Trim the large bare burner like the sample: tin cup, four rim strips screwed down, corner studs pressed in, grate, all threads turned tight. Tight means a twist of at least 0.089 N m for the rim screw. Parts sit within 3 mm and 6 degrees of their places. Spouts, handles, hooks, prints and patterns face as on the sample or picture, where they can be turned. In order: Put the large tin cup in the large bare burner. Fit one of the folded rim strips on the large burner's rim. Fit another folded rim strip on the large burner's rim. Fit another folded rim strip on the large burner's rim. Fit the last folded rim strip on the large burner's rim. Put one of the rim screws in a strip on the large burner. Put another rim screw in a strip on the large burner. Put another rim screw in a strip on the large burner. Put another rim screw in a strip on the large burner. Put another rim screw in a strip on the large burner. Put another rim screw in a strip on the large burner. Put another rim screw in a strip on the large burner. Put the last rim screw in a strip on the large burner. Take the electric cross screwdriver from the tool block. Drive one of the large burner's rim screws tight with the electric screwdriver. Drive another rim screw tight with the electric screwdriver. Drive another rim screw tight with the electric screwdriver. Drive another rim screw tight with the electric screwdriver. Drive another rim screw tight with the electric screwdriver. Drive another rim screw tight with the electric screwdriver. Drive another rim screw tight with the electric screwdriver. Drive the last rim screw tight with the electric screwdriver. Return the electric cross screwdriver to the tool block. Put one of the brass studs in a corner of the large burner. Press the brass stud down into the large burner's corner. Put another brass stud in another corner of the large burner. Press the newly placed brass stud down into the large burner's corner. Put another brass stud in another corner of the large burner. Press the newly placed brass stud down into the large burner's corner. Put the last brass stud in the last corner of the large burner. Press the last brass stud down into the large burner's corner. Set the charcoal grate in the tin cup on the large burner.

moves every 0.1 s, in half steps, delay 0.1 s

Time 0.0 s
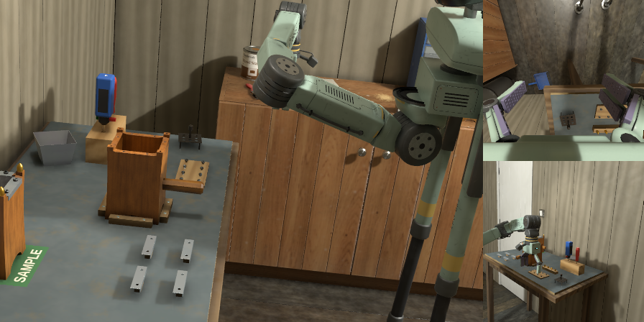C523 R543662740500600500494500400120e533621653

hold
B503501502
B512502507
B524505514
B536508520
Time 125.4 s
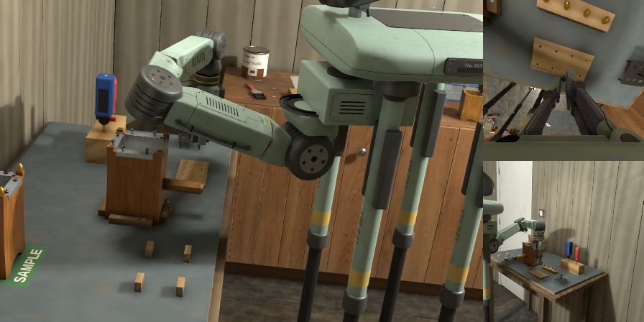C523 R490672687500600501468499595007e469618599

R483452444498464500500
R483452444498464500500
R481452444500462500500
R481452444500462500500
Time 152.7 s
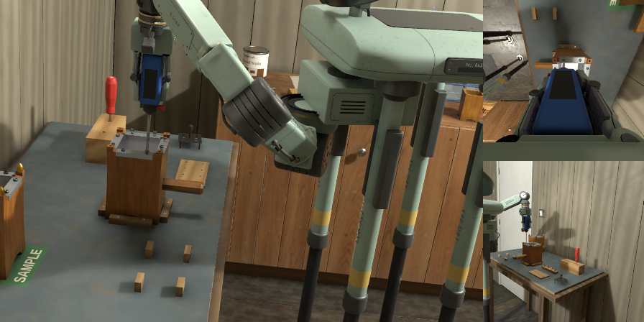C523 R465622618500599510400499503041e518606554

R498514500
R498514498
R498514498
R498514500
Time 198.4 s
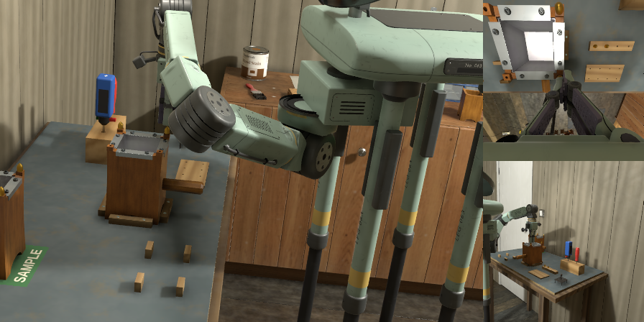C523 R472647646500600500504500600000e494616564

hold
R500504500
R500510500
R500514500
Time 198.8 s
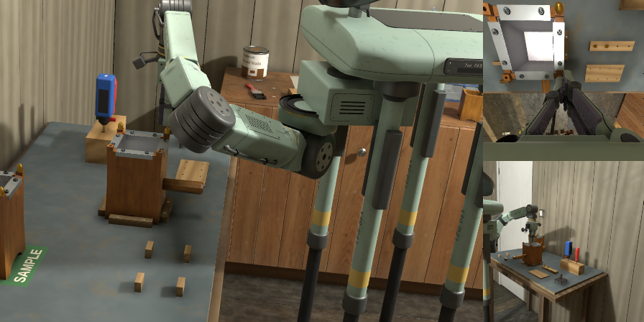C523 R472648647500600500504500600000e494616564

R500520500
R500526500
R500530500
hold
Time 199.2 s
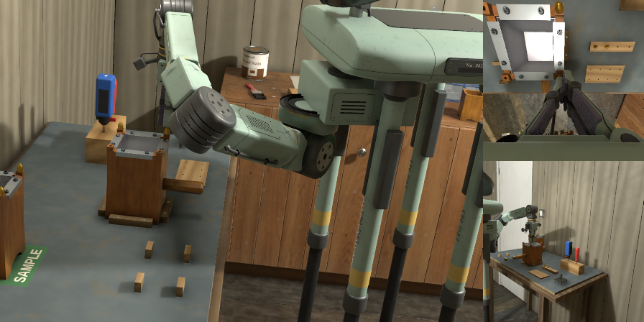C523 R472648646499600500504500600000e494616564

R500528500
R500516500
R500506500
R500504500
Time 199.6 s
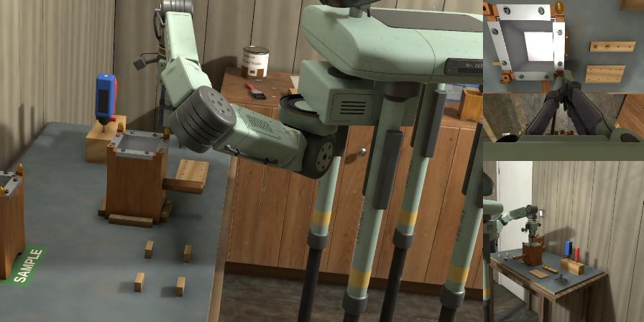C523 R472648646500600500504500600000e494616564

hold
R500504500
hold
hold
R500490502
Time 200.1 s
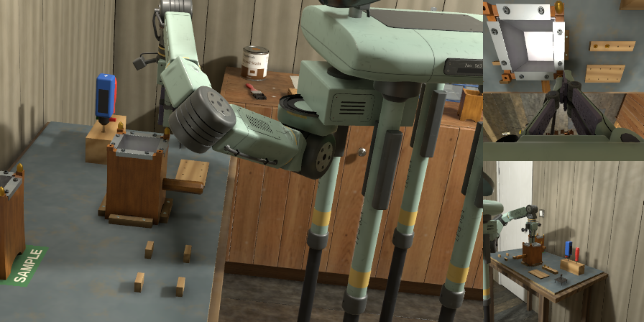C523 R472648646500600500504500600000e494616564

R497478508
R487482540
R477502571500500500524e455480558
R473532586e446492563
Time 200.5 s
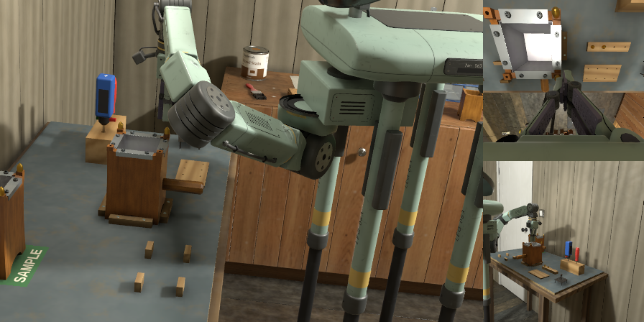C523 R470645652500600500504500600000e489612571

R474560582
R479578573
R480588565
R482590561
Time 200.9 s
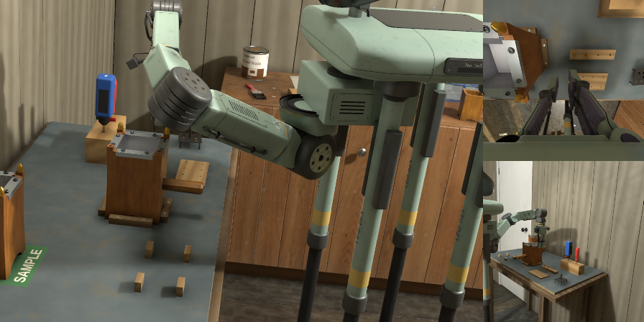C523 R465658669500600499504501600024e479614582

R482592561
R483588557e459540545
R484582550e465538543
R488562534e477528529
